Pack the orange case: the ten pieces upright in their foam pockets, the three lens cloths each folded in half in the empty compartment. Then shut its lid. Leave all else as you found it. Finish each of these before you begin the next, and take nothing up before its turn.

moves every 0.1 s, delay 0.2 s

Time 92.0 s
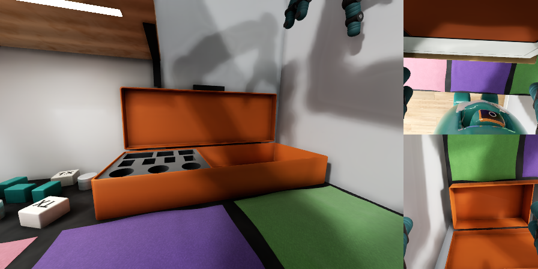C508 R561459320500600500403500475126t500425646i512574647m488574647e503429283 L471459291500600501597500525126t500575645i512426647m488426647e406421263 E486508

hold
E509502
E533508
E566516
E598524
E620529
E627530
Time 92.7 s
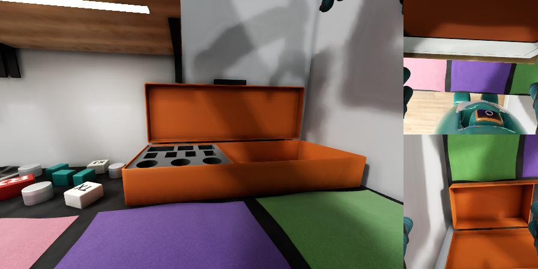C511 R581458304500600500400500498126t500425646i512574647m488574647e515428281 L487457296500600501600500502126t500575645i512426647m488426647e417420284 E499512

E617528
E593522
E558514
hold
hold
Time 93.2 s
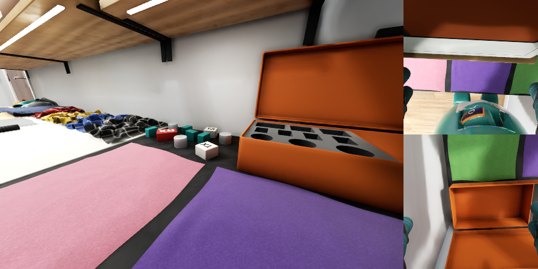C519 R610455248500600500415500553126t500425646i512574647m488574647e543425265 L527454293500600501585500447126t500575645i512426647m488426647e462417321 E532519

hold
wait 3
E499498
E485484
E459458
E435433
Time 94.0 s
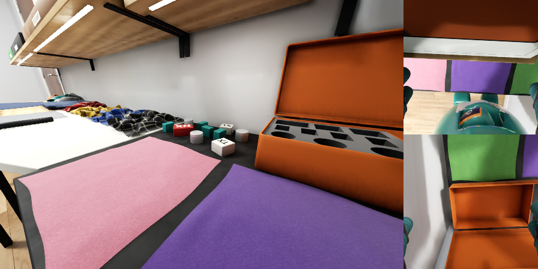C519 R611454245500600500417500556126t500425646i512574647m488574647e544425264 L529454292500600501583500444126t500575645i512426647m488426647e465417323 E534520

E428425
E443441
hold
hold
hold
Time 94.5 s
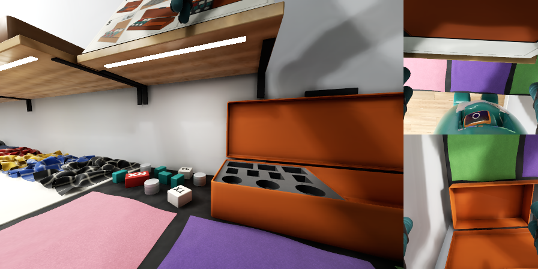C501 R601462278500600500404500529126t500425646i512574647m488574647e531432276 L508461299500600501596500472126t500575645i512426647m488426647e438424309 E517502

hold
hold
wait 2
B495500500
B483500500
B468500500
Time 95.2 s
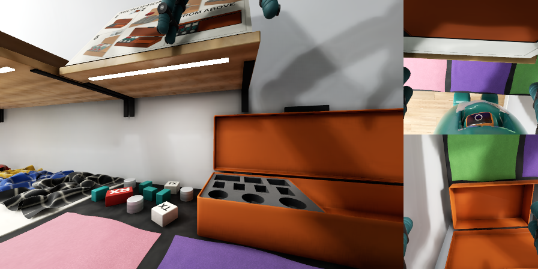C500 R599462281500600500403500526126t500425646i512574647m488574647e530433277 L506462299500600501597500475126t500575645i512426647m488426647e435425306 E515500

B455500500
B447500500
B446500500
B450500500
B459500500
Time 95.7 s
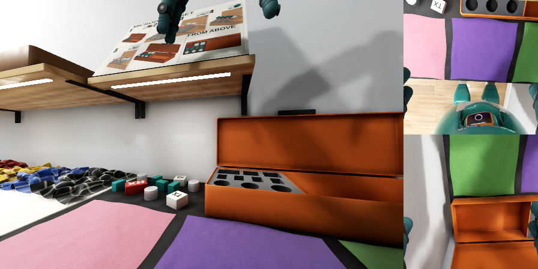C500 R599462281500600500403500526126t500425646i512574647m488574647e529433275 L506462299500600501597500475126t500575645i512426647m488426647e435425304 E515500

B473500500
B489500500
hold
hold
hold
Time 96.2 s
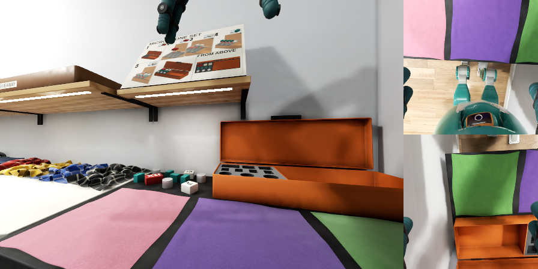C500 R599462281500600501403500526126t500425646i512574647m488574647e530433278 L506462299500600501597500475126t500575645i512426647m488426647e436425308 E515500

hold
hold
hold
hold
hold
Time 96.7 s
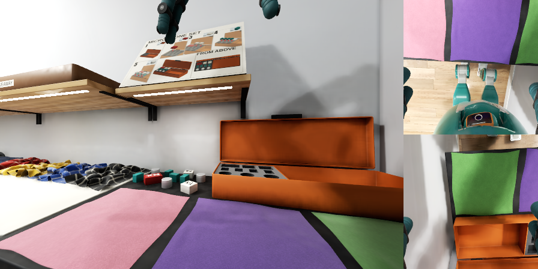C500 R599462281500600500403500526126t500425646i512574647m488574647e530433277 L506462299500600501597500475126t500575645i512426647m488426647e436425307 E515500

hold
L495508502502500499500t500492500i500508500m500508500
L490517505504500499500t500488500i500512500m500512500
L485525509506500499500t500489500i500511500m500511500
L482531512508500498500t500491500i500511500m500511500
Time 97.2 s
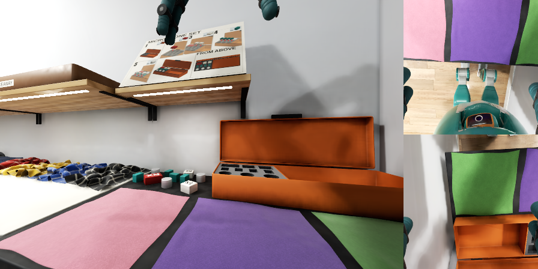C500 R599462281500600500403500526126t500425646i512574647m488574647e530433277 L505464300501600503597500475123t500571646i512431647m488431647e432426307 E515500

L481533514509500497500t500493500i500511500m500511500
L481532515509500497500t500494500i500511500m500511500
L482530517509500498500t500494500i500504500m500504500e474513498
L483529519509500498500t500494500i500504500m500504500e475513497
L483526519509500498500t500497500i500500499m500500499e476514497
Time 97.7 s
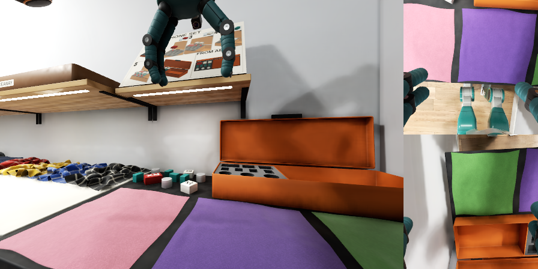C500 R599462281500600500403500526126t500425646i512574647m488574647e530433277 L495481307505598519597500475092t500557646i512448647m488448647e418434308 E515500

L483524520509500498500t500496501i500508500m500508500e477514496
L484523521509499498500t500500499i500502500m500502500
L485521522509498498500t500499499i500502500m500502500
L486519525510497498500t500486499i500510500m500510500
L487519528510497498500t500498500i500499500m500499500
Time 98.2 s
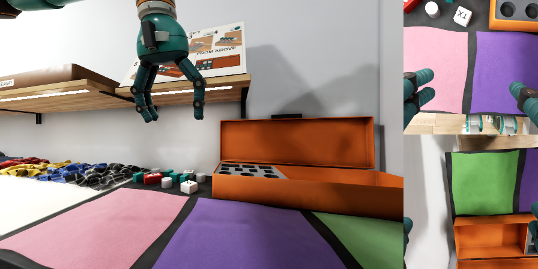C500 R599462281500600500403500526126t500425646i512574647m488574647e530433277 L486495319509593535597500476083t500552646i512452647m488452647e406442306 E515500

L488519530509497498500
L488517531509496498500t500505500
L489516534510496498500
L490515536510497499500
L491513537510497499500e495509500
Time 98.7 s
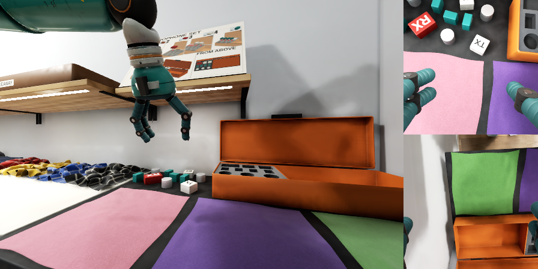C500 R599462281500600500403500526126t500425646i512574647m488574647e530433277 L479504335509585552598500482080t500550646i512452647m488452647e399450305 E515500

L491512538509496498500e496507500
L493509531508497498500
L495505522506498499500
L498502512
hold
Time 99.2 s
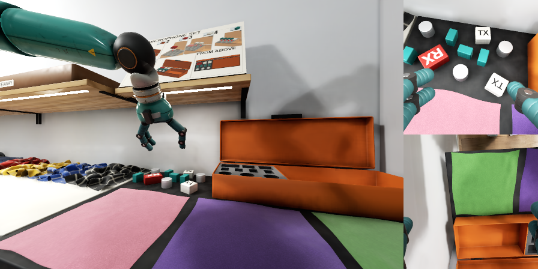C500 R599462281500600500403500526126t500425646i512574647m488574647e530433277 L475511354508575565599500488081t500550646i512452647m488452647e398455305 E515500

L500500500
hold
hold
Le499506501
L501500500e498514503
Le498519504
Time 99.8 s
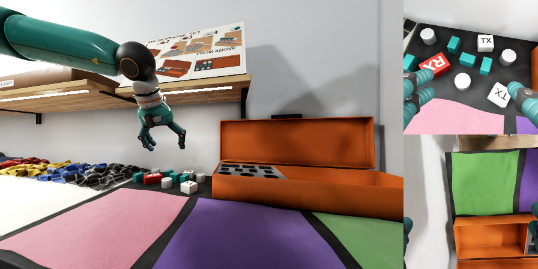C500 R599462281500600500403500526126t500425646i512574647m488574647e530433277 L475511356508574566599500488081t500550646i512452647m488452647e397456305 E515500

Le497518503
Le498519503
L501500500e499521504
L501501499500501500500e499521504
Re499500500 Le500521503
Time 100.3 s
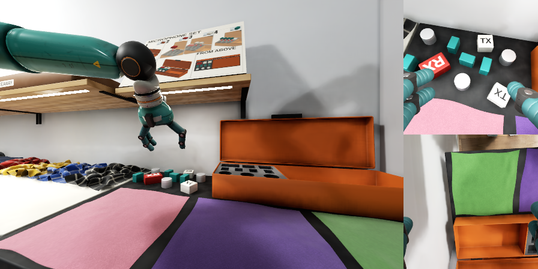C500 R599462281500600500403500526126t500425646i512574647m488574647e530433277 L475511357508574566599500488081t500550646i512452647m488452647e397466307 E515500

L501500500e500524503
Le502523503
Le503525503
Le505528503
L501501499e506530503
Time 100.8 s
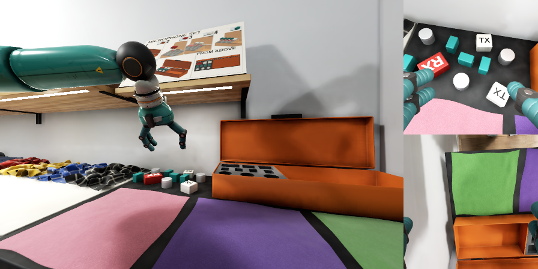C500 R599462281500600500403500526126t500425646i512574647m488574647e530433277 L475511356508574566599500488081t500550646i512452647m488452647e397479309 E515500

Le505522502
hold
hold
L499500501t500498500i500501500m500501500
L497504504500497500500t500496500i500502500m500502500
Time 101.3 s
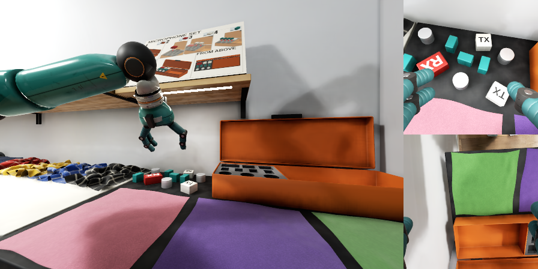C500 R599462281500600500403500526126t500425646i512574647m488574647e530433277 L475511356508574566599500488081t500550646i512452647m488452647e399488310 E515500

L495508507499494500500t500490500i500507500m500507500
L491512511498490500500t500497500i500502500m500502500
L488516515498487500500t500491500i500508500m500508500
L488518516498487500500t500504500i500498500m500498500
L488517516498487500500
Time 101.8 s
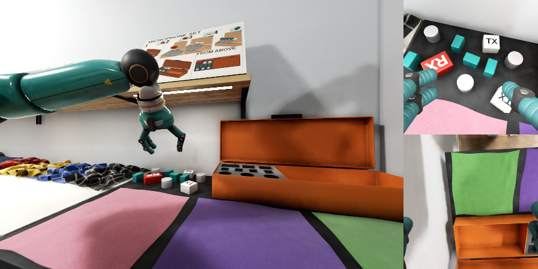C500 R599462281500600500403500526126t500425646i512574647m488574647e530433277 L471515360500576565600499500070t500543646i512456647m488456647e401491310 E515500

L487517516498486500500
L487517516498486500500
L488517516498486500500
L488517516498486500500e507504504
L487516517498486499500e506498504
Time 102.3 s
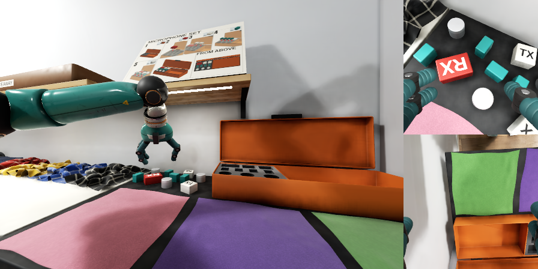C500 R599462281500600500403500526126t500425646i512574647m488574647e530433277 L464525369484579560597500526075t500547646i512454647m488454647e405495312 E515500

L488516516498487499500e505500503
L490513513499490500500
L493510508499493501500
L496505504500496500500
hold
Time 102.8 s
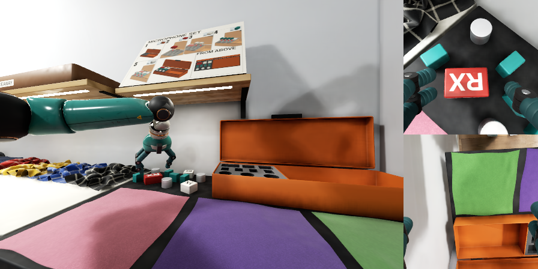C500 R599462281500600500403500526126t500425646i512574647m488574647e530433277 L457533377472581552588500547075t500547646i512454647m488454647e408496314 E515500

hold
hold
L500502500
L500505501t500494500i500505500m500505500
L499508501t500498500i500502500m500502500
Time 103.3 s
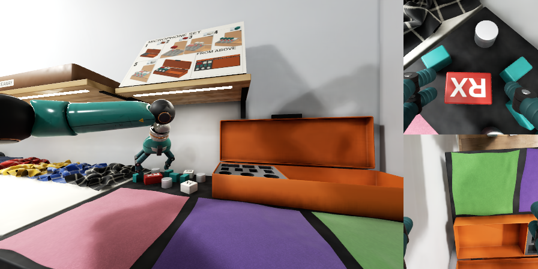C500 R599462281500600500403500526126t500425646i512574647m488574647e530433277 L457534378471581551587500549075t500547646i512454647m488454647e408496314 E515500

L499511501500499500500t500491500i500507500m500507500
L499512501t500501500i500499500m500499500
L499511501i500499500m500499500
L498509500
L499507500
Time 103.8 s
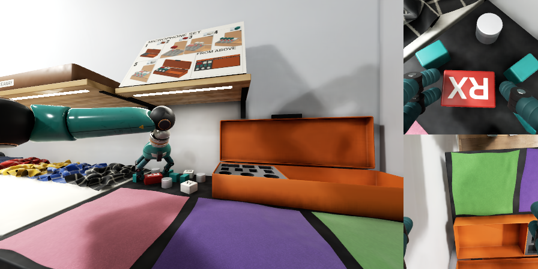C500 R599462281500600500403500526126t500425646i512574647m488574647e530433277 L456540378471581551587500550068t500543646i512457647m488457647e408498313 E515500

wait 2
L500500500
hold
Lt500496500i500504500m500504500
Lt500495500i500505500m500505500
hold
Lt500495500i500505500m500505500
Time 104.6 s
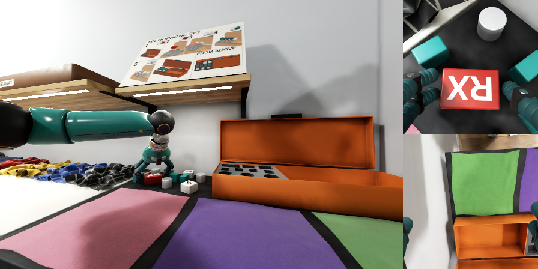C500 R599462281500600500403500526126t500425646i512574647m488574647e530433277 L456542378471581551587500550066t500542646i512459647m488459647e408499313 E515500

Lt500495500i500505500m500505500
Lt500495500i500505500m500505500
Lt500498500i500501500m500501500
Lt500493499i500504499m500504499
Lt500489498i500507499m500507499
Lt500488498i500509499m500509499
Lt500488498i500510499m500510499
Lt500488498
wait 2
L500490500
L500480500
L501474500500501500500
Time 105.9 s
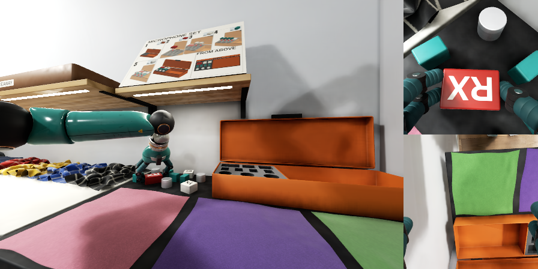C500 R599462281500600500403500526126t500425646i512574647m488574647e530433277 L456541378470581551587500550057t500537646i512463647m488463647e408499313 E515500

L504473499501504501500
L514476496502508501500
L525482492503512501500
L535486490503514501500
L541489489503514501500e517495509
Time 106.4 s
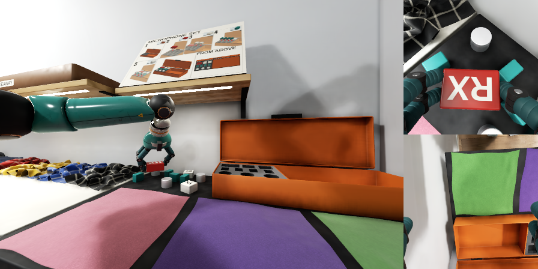C500 R599462281500600500403500526126t500425646i512574647m488574647e530433277 L460528377474579555591500542057t500537646i512463647m488463647e409493315 E515500

L541492490503513501500e516491509
L538494490502513501500e516493508
L536495491501513500500
L537496493500513500500
L537496494500513500500
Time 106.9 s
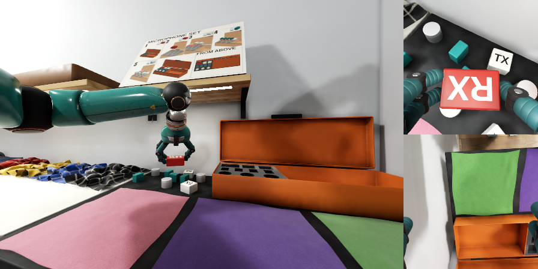C500 R599462281500600500403500526126t500425646i512574647m488574647e530433277 L482523372488576564598500517057t500537646i512463647m488463647e418491319 E515500

L537496495500513500500
L537497495500513500500
L537498495500513499500
L537500496500511499500
L537500498500509500500
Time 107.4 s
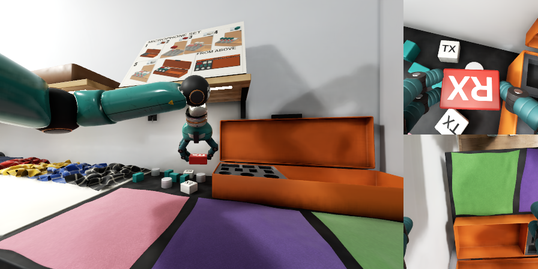C500 R599462281500600500403500526126t500425646i512574647m488574647e530433277 L503521369505576565600500492057t500537646i512463647m488463647e429491322 E515500

L537500499500508500500
L536501500499507500500
L529501501499505500500
L521501501500503500500
L511500501
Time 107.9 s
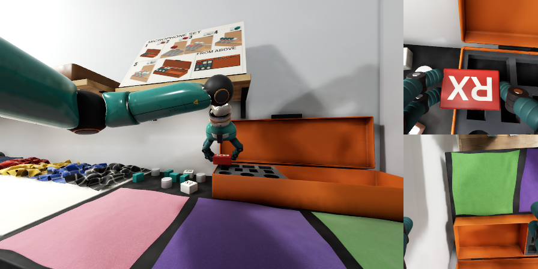C500 R599462281500600500403500526126t500425646i512574647m488574647e530433277 L523522368515577562597500477057t500537646i512463647m488463647e443491324 E515500

hold
hold
hold
L500500502
L500501505
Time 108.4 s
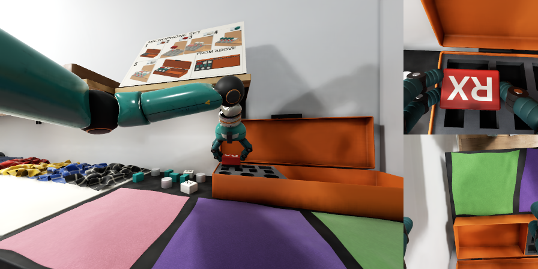C500 R599462281500600500403500526126t500425646i512574647m488574647e530433277 L528522368516577562597500475057t500537646i512463647m488463647e446491324 E515500

L500502509499501500500
L500502511
L500503511498500500500
L502504509
L502503507498500500500
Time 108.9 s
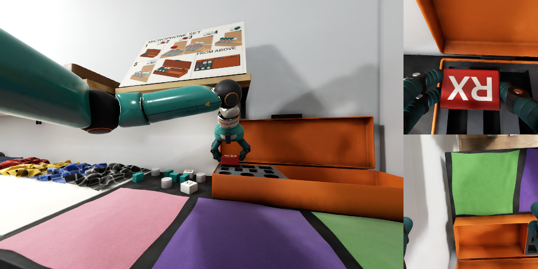C500 R599462281500600500403500526126t500425646i512574647m488574647e530433277 L527523373516578561597500475057t500537646i512463647m488463647e446491324 E515500

L501502505498500501500
L501501503
hold
hold
hold
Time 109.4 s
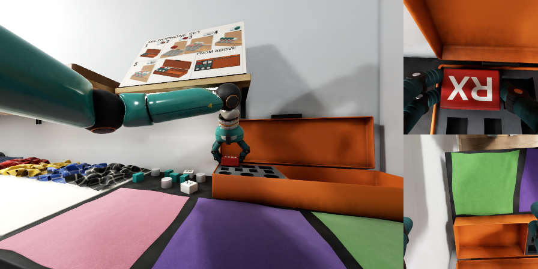C500 R599462281500600500403500526126t500425646i512574647m488574647e530433277 L528525376515580559597500474057t500537646i512463647m488463647e448491324 E515500

hold
L500501500499500500500
L500502500
L500502500499500500500
L500502501499500500500
L500501501499500500500
hold
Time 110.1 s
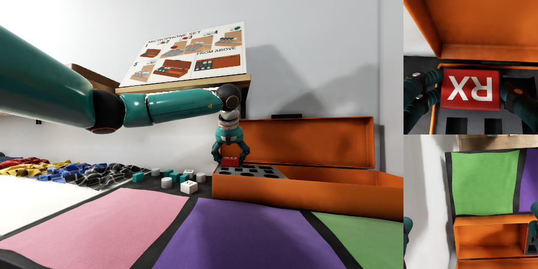C500 R599462281500600500403500526126t500425646i512574647m488574647e530433277 L528526376515581557597500474057t500537646i512463647m488463647e448491324 E515500

hold
L501501499
hold
hold
L500501500
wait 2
Lt500491499i500507499m500507499
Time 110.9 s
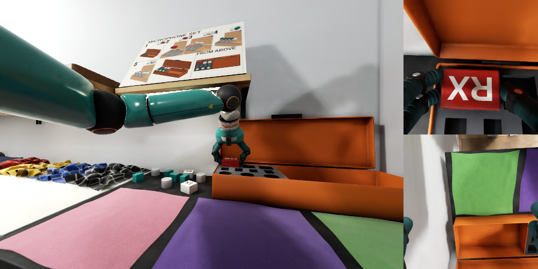C500 R599462281500600500403500526126t500425646i512574647m488574647e530433277 L529526376515581557597500474057t500537646i512463647m488463647e449491324 E515500

Lt500497500i500502500m500502500
Lt500501500i500499500m500499500
Lt500502500i500498500m500497500
Lt500503500i500496500m500496500
Lt500504500i500495500m500494500
Li500496500m500494500
Li500498500m500493500
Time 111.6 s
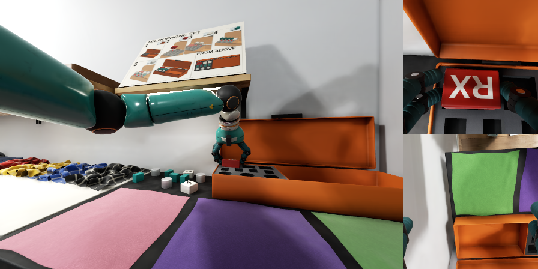C500 R599462281500600500403500526126t500425646i512574647m488574647e530433277 L529526375515581557597500474063t500542646i512460647m488463646e449491324 E515500

Lm500493500
Lm500492501
Lm500492501
Lm500491501
Lm500491500
Lm500491500
Lm500491500
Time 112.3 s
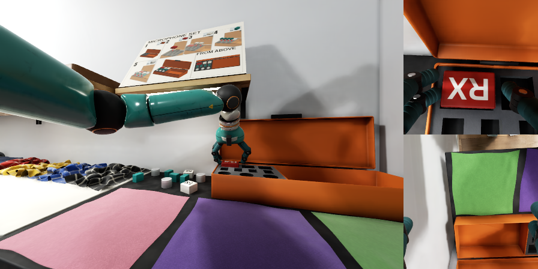C500 R599462281500600500403500526126t500425646i512574647m488574647e530433277 L529526375515581557597500474067t500543646i512458647m488460647e449491324 E515500

Lm500491500
hold
Lm500491500
hold
hold
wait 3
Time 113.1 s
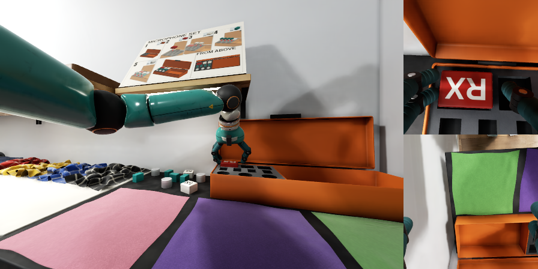C500 R599462281500600500403500526126t500425646i512574647m488574647e530433277 L529526375515581557597500474069t500543646i512458647m488457647e449491324 E515500

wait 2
L498497499503500499500m500494500
L497492496505500499500
L494488489505501499500
L490486482505503499500m500504500
L485490481504506500500m500506500
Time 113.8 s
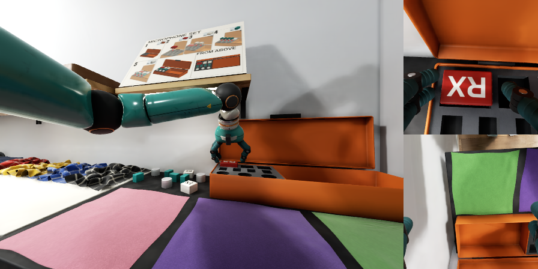C500 R599462281500600500403500526126t500425646i512574647m488574647e530433277 L527523373517577561597500474072t500543646i512458647m488451647e446491324 E515500

L483496484502509501500m500506500
L481500487501511503500
L479501490500512504500
L478502493500512504500
L477502494500512504500
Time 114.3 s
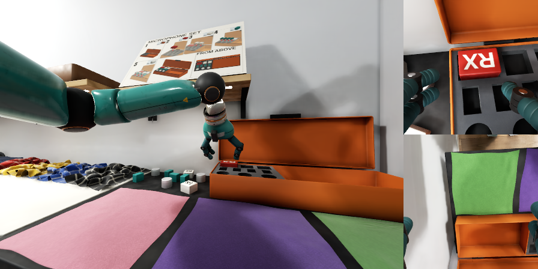C500 R599462281500600500403500526126t500425646i512574647m488574647e530433277 L518520365525575562590505458069t500544646i512458647m488457647e431490323 E515500

L476503495500513504500
L476502497500513504500
L476503497500512504500
L477504497500512503500
L478506496500511503500
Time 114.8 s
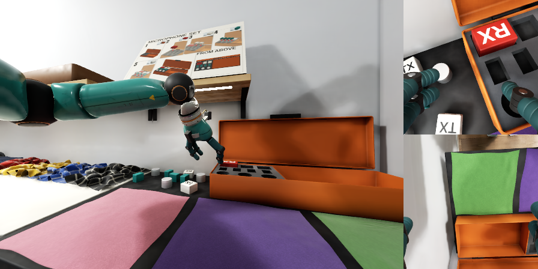C500 R599462281500600500403500526126t500425646i512574647m488574647e530433277 L505521362533577555577512438069t500544646i512458647m488457647e413487318 E515500

L480508496500509503500
L482516495
L483523495500501500500
L487522496
L491517498
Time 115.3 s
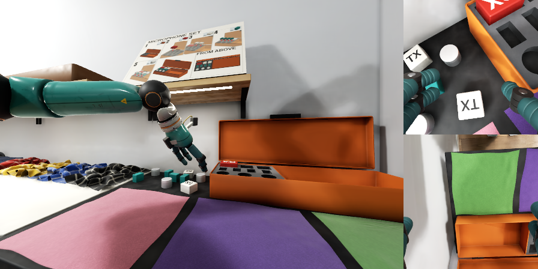C500 R599462281500600500403500526126t500425646i512574647m488574647e530433277 L494529359537578551568515428069t500544646i512458647m488457647e401486311 E515500

L496509499
L499502500
L500500500
hold
L500501500t500496500i500504500m500504500
L500503500i500505500m500505500
L500505500t500495500i500505500
